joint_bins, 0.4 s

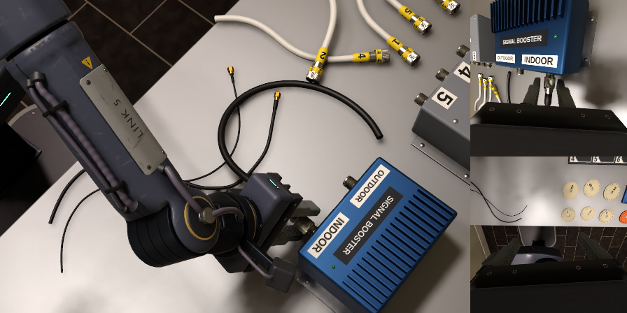R joints -40 6 -19 97 -17 85 23, 375 -177 303, 0 0 -100, 0 -100 0, 110. L joints -29 66 -23 69 -46 54 36, 641 148 44, 32 53 -79, -9 -81 -58, 30. Torso joints 527. Camera 753 -34 780, -29 26 -92, 81 58 -9

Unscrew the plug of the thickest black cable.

128 128 128 128 128 128 128 255 108 169 103 107 106 165 143 70 128
